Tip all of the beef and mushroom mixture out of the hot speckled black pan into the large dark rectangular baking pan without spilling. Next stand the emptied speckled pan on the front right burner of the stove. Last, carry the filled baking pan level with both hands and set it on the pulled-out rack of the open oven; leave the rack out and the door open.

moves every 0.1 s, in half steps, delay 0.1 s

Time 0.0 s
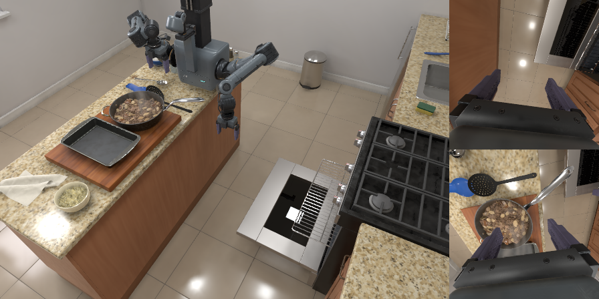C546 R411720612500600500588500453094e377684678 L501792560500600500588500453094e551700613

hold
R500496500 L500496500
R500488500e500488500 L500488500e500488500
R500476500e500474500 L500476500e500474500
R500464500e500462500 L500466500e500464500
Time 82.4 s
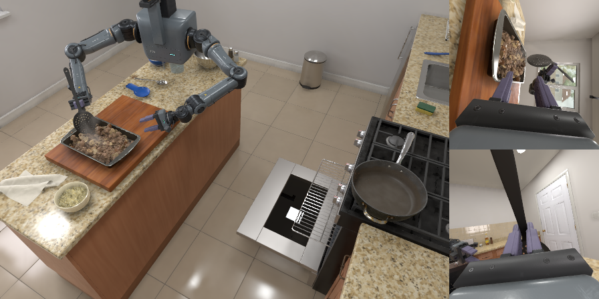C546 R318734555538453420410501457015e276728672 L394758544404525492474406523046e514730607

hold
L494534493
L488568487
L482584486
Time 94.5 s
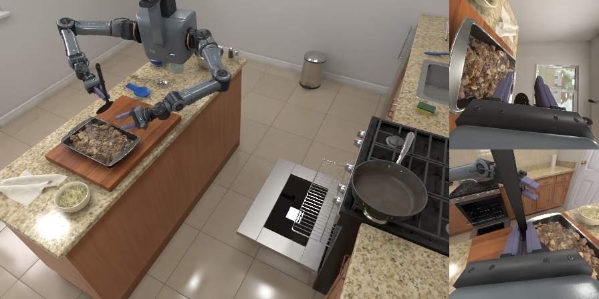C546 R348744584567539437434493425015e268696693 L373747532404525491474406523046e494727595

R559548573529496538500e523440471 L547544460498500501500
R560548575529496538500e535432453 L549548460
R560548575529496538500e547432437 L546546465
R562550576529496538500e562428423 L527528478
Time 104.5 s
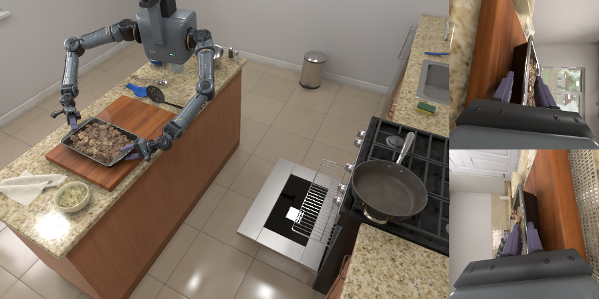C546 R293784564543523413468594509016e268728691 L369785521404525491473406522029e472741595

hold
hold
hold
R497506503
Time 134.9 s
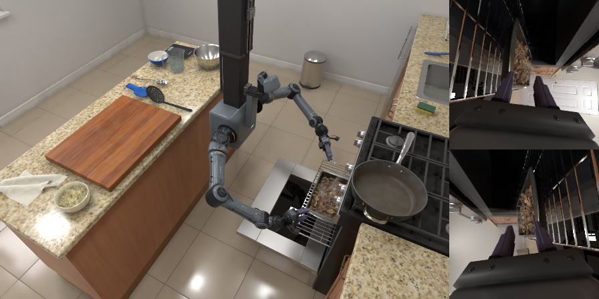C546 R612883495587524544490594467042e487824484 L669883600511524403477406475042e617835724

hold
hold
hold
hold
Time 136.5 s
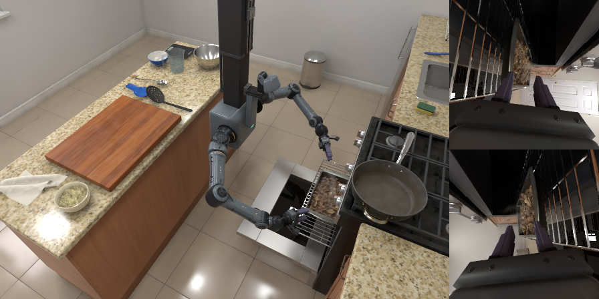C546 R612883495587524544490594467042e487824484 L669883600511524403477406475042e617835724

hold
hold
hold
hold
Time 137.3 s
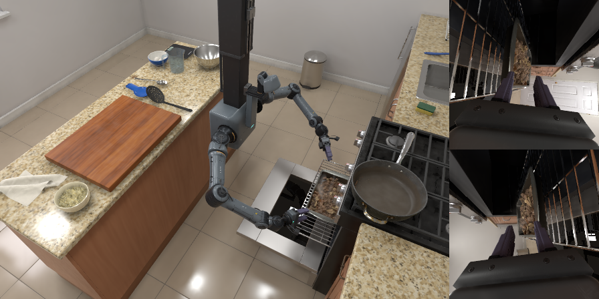C546 R612883495587524544490594467042e487824484 L669883600511524403477406475042e617835724

hold
hold
hold
hold
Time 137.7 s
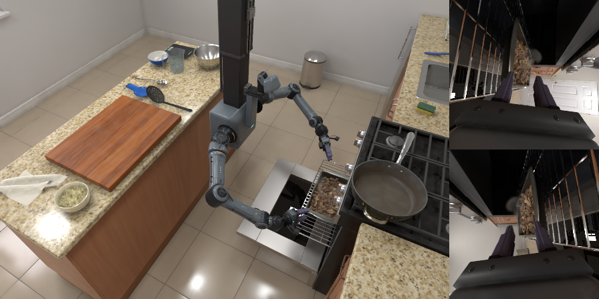C546 R612883495587524544490594467042e487824484 L669883600511524403477406475042e617835724

hold
hold
hold
hold
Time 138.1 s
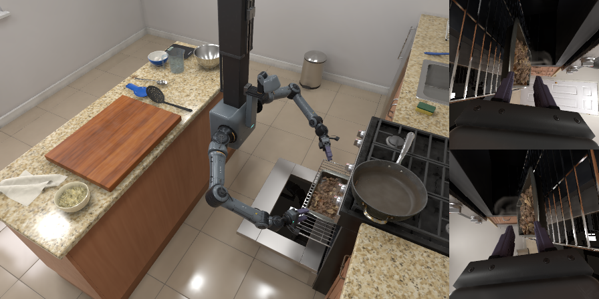C546 R612883495587524544490594467042e487824484 L669883600511524403477406475042e617835724

hold
hold
hold
hold
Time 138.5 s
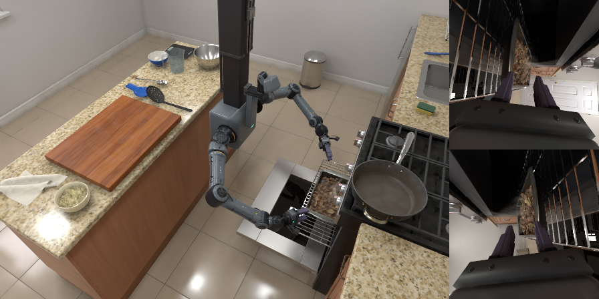C546 R612883495587524544490594467042e487824484 L669883600511524403477406475042e617835724

hold
hold
hold
hold
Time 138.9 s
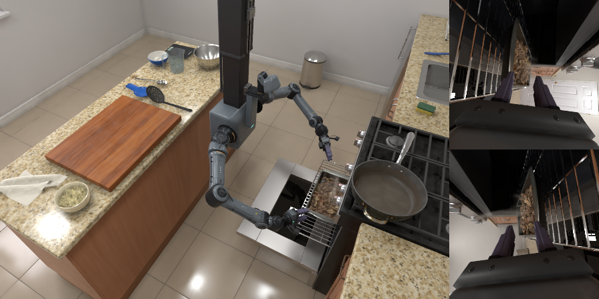C546 R612883495587524544490594467042e487824484 L669883600511524403477406475042e617835724

hold
hold
hold
hold
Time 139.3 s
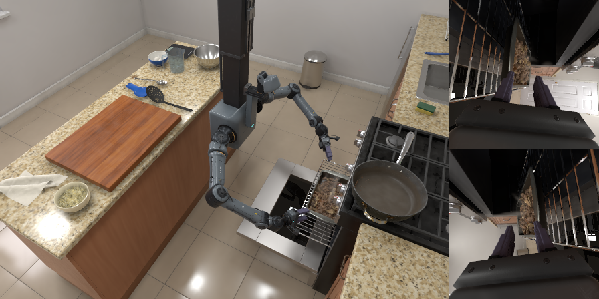C546 R612883495587524544490594467042e487824484 L669883600511524403477406475042e617835724

hold
hold
hold
hold
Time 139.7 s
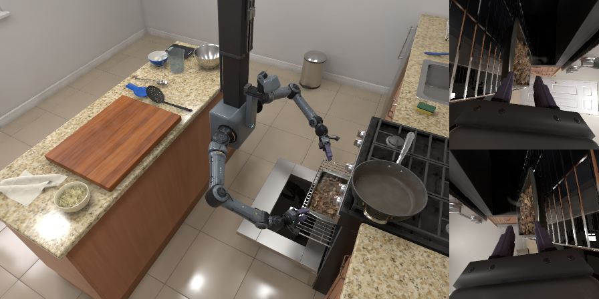C546 R612883495587524544490594467042e487824484 L669883600511524403477406475042e617835724

hold
hold
hold
hold
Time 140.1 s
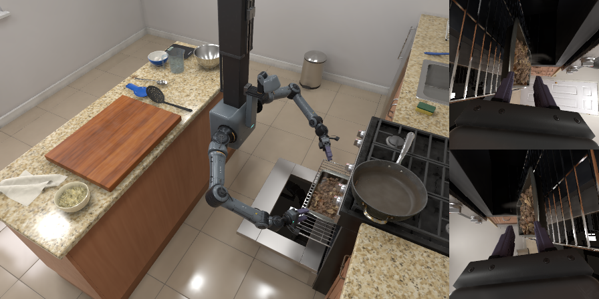C546 R612883495587524544490594467042e487824484 L669883600511524403477406475042e617835724

hold
hold
hold
hold
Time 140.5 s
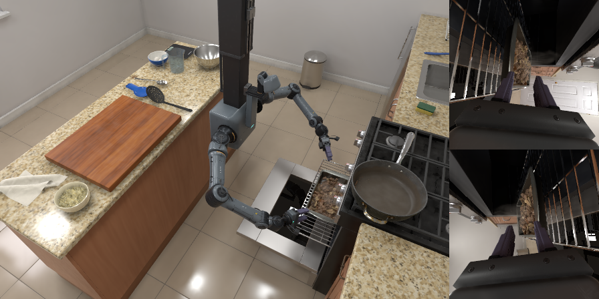C546 R612883495587524544490594467042e487824484 L669883600511524403477406475042e617835724

done
